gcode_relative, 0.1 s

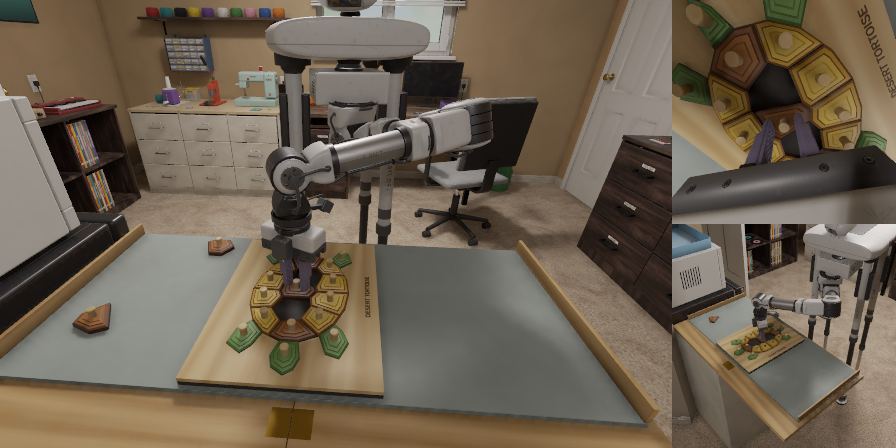R 640 -185 47, 0 1 -100, 61 80 1, 29. Base. Camera 1147 -193 449, -86 14 -48, 16 99 1

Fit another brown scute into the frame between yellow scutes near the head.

G91 G1 X-0.1 Y0.0 Z5.9
